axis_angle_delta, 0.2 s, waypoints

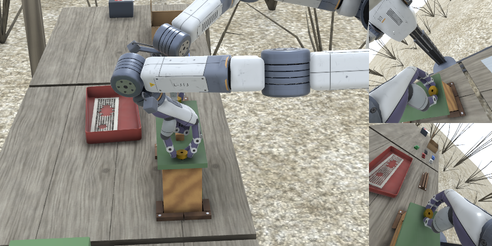R 609 -144 166, 0 0 -100, -25 -97 0, 19, tips 15 30 124, 24 64 125, 5 64 125, -10 43 56, -22 42 51. L 613 145 166, 0 -2 -100, 98 22 -1, 18, tips 15 -29 124, 24 -63 125, 7 -61 125, -10 -43 56, -22 -42 51. Base. Camera 679 1349 850, -5 -89 -45, -100 7 -1

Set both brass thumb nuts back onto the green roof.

right position: 0.1 0.0 0.0; rotation: -0.02 0.00 -1.00 9.5; gripper: 0.5; thumb: 0.3 1.6 -0.5; index: -0.1 -0.9 -0.3; middle: 0.0 -0.6 -0.3; ring: 0.0 0.0 0.0; little: 0.1 -0.1 0.1
left position: 0.1 0.0 0.1; rotation: 0.06 0.03 -1.00 9.4; gripper: 0.4; thumb: 0.1 -2.0 -0.7; index: -0.2 1.1 -0.3; middle: -0.1 0.7 -0.3; ring: 0.0 0.0 0.0; little: 0.0 0.0 0.0
base: 0.0 -0.1 0.0
